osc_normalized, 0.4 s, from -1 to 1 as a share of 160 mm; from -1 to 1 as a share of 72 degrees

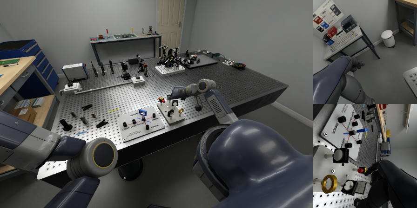R 486 -497 131, 47 -37 -80, 63 78 0, 43, tips 15 7 124, 15 86 125, 6 43 74, -10 41 66, -21 39 60. L 424 254 334, 5 -6 -100, -11 -99 5, 96, tips 15 12 123, 21 -106 124, 4 -106 125, -13 -107 122, -28 -104 102. Base. Head -36 42. Camera 100 -52 606, 60 -44 -67, -59 -80 0

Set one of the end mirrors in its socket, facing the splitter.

[0.055, -0.042, -0.189, -0.004, 0.009, 0.000, 0.33, 0.000, 0.024, 0.000, 0.000, -0.042, 0.000, 0.000, 0.000, 0.000, 0.000, 0.000, 0.000, 0.000, 0.000, 0.000, 0.000, 0.000, 0.000, 0.000, 0.000, 0.000, -1.00, 0.000, 0.000, 0.000, 0.000, 0.000, 0.000, 0.000, 0.000, 0.000, 0.000, 0.000, 0.000, 0.000, 0.000, 0.000, 0.000, 0.000, 0.000, 0.000, 0.000]
